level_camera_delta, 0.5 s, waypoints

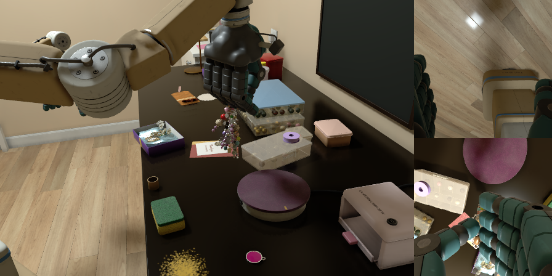R 59 297 774, 5 99 12, -73 11 -68, 0, tips 0 -19 177, 43 5 182, 14 5 182, -14 5 182, -43 5 182. L -610 510 1368, -6 99 -9, 83 0 -56, 156, tips 0 97 180, 43 -93 183, 14 -93 183, -14 -93 183, -43 -93 183. Camera 1282, -3 45 89, 100 6 0

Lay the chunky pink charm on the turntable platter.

R528536445491487501500t500507497i500497499m500497499r500497499l500497499 L500500500
